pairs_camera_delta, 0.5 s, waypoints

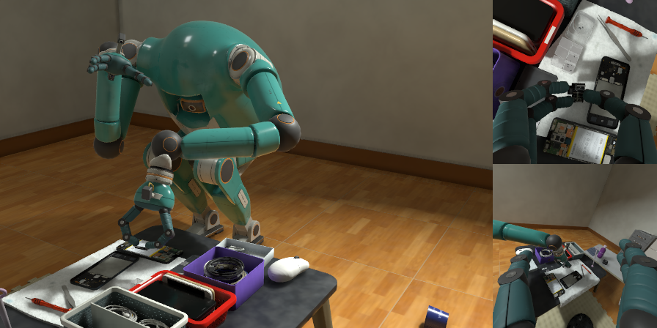R -323 -230 1373, 32 40 -86, -87 -22 -43, 126, tips 0 -75 146, 12 74 147, -12 74 147. L -228 185 1181, -21 97 -16, -97 -18 16, 15, tips 0 20 130, 12 -16 130, -12 -9 131. Camera 610, 1 -95 -30

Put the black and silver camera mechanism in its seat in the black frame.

L: position x=-40 y=+5 z=-8 rotation rx=-6.6 ry=+31.4 rz=-3.0 grip=-15 thumb thumb_x=+0 thumb_y=-4 thumb_z=-2 index index_x=+0 index_y=+3 index_z=-1 middle middle_x=+0 middle_y=+3 middle_z=-1
